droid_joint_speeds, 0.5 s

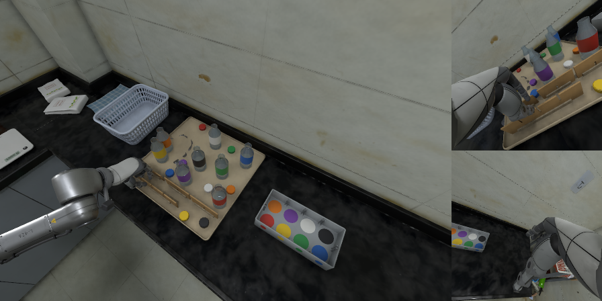R joints 81 56 -44 100 -113 96 -126, 631 -151 1206, 0 0 -100, 100 0 0, 104, tips 9 -10 133, 25 112 135, 7 113 135, -11 113 131. L joints -27 41 7 129 14 -58 38, 409 526 844, 18 7 -98, -92 -33 -19, 4, tips 16 -36 134, 17 -65 135, 6 -47 81, -10 -43 71. Torso joints 746. Base. Camera 451 71 1470, 33 50 -80, 81 -58 -3

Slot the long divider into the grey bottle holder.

[0.00, 0.00, 0.00, 0.00, 0.00, 0.00, 0.00, 0.00, 0.000, 0.000, 0.000, 0.000, 0.000, 0.000, 0.000, 0.000, 0.000, 0.000, 0.000, 0.000, 0.02, -0.10, -0.08, -0.16, -0.09, 0.15, -0.06, 0.96, 0.000, 0.000, 0.000, 0.000, 0.000, 0.000, 0.000, 0.000, 0.000, 0.000, 0.000, 0.000, 0.000, 0.000, 0.000, 0.000]
